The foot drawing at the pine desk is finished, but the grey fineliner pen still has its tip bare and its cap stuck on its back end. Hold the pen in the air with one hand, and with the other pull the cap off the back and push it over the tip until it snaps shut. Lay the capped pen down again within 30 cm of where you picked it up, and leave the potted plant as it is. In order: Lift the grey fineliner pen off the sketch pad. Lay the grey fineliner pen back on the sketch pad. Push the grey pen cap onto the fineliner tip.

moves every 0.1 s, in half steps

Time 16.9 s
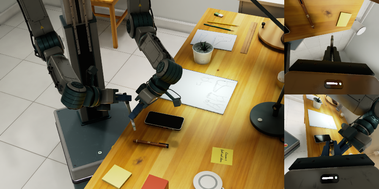C540 R479729517575548545566448446013e402709575 L481742506439578486463457417009e490705601

hold
R499496504500500500515
R499496504
hold
hold
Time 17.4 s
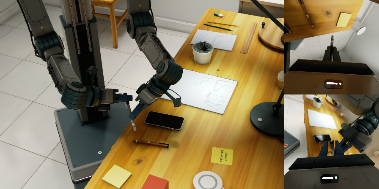C540 R479729517575549545566448446023e402709575 L481742506439578486464457417008e490705601

hold
hold
R487488494
R462470480
R437452464500500498511 L518502519497502496500
R419436455 L549512548494504489500
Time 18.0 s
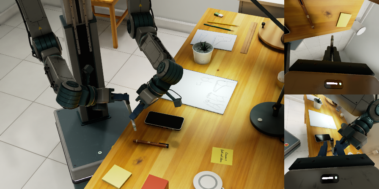C540 R474725514575548545566448446028e399709573 L481742506440578486463457417008e490705601

R414426452500500500532 L580524575490508477500
R417416454 L597534593486510468500
R437426464 L600538598483514460500
R462454480500498500500 L601542600480514457500
L601542600480516455500
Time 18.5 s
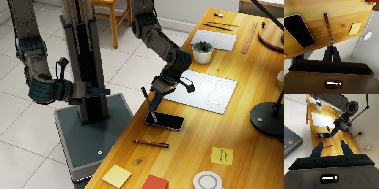C540 R458711505575549545566448446060e388705563 L500749524458589481448459425008e494716619

R496494501 L600542598480514455500
L600540598480514457500
L600540598480514457500
L600538598480514455500
L600538598480514455500
